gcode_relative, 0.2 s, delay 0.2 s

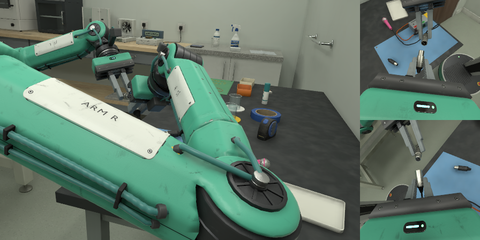R 491 -266 136, 26 70 -66, 85 -50 -19, 18. L 548 -184 146, -30 -67 -68, -83 53 -16, 18. Camera -86 -675 380, 84 41 -36, 46 -88 6

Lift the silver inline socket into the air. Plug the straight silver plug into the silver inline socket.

T1 G91 G1 X1.0 Y2.0 Z1.4 A2.7 B6.6 C0.2 S0.1
T2 G91 G1 X-0.6 Y-3.0 Z2.8 A0.4 B-7.8 C-1.8 S0.1
